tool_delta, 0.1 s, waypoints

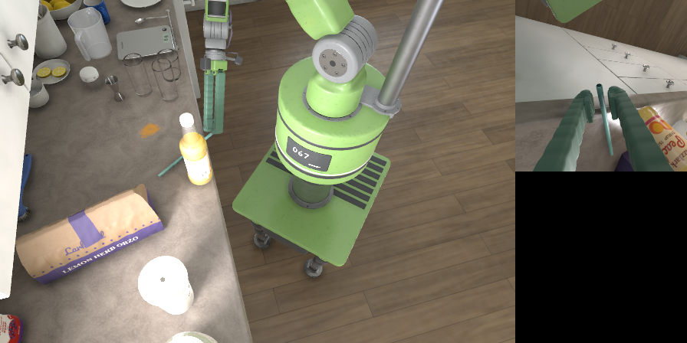R -148 950 768, -6 75 -66, 65 -47 -60, 22. Camera 968, 0 85 53, 100 0 0

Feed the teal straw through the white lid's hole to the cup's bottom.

R505500508501500499500
